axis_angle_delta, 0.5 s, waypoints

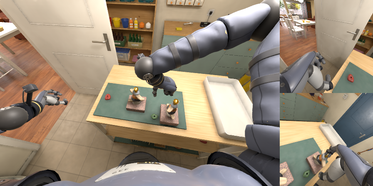R 416 -145 280, 1 0 -100, 23 -97 0, 60, tips 15 9 124, 24 84 125, 6 85 125, -10 40 66, -22 39 59. L 454 362 249, 46 -45 -76, -71 -71 0, 24, tips 16 -20 106, 17 -74 108, 6 -43 74, -10 -40 66, -21 -39 60. Base. Head -5 53. Camera 124 -6 685, 60 -5 -80, -9 -100 0

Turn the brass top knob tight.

right position: -0.4 -0.7 0.0; rotation: 0.00 0.34 -0.94 1.5; gripper: 6.0; thumb: 0.0 0.0 0.0; index: 0.0 0.0 0.0; middle: 0.0 0.0 0.0; ring: 0.0 0.0 0.0; little: 0.0 0.0 0.0
left position: 0.0 0.0 0.0; rotation: -0.05 1.00 -0.07 0.5; gripper: 2.4; thumb: 0.0 0.0 0.1; middle: 0.0 0.0 0.0; ring: 0.0 0.0 0.0; little: 0.0 0.0 0.0
base: 0.0 0.0 0.0
head: 1.0 -0.3
